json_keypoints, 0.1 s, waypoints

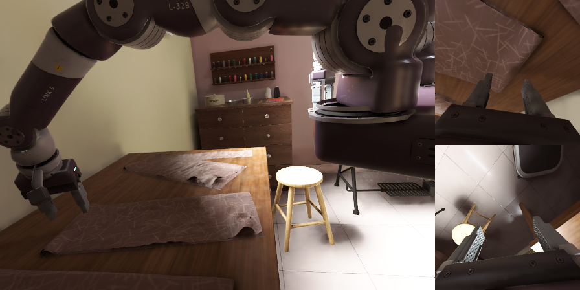R 311 -323 174, 0 0 -100, 0 100 0, 94. L 557 489 56, 32 -19 -93, 50 87 0, 57. Camera -38 568 304, 70 -66 -27, -71 -70 -10
{"right": {"points": [311.1, -323.0, 293.7, 310.8, -380.2, 173.7, 310.9, -266.2, 173.6]}, "left": {"points": [517.7, 511.3, 167.7, 575.7, 522.5, 56.4, 537.4, 455.6, 56.4]}}

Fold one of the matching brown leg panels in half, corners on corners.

{"right": {"points": [310.5, -324.0, 293.9, 310.3, -381.1, 174.0, 310.3, -267.1, 173.8]}, "left": {"points": [519.7, 516.8, 165.1, 580.6, 527.5, 55.3, 542.4, 460.5, 54.7]}}
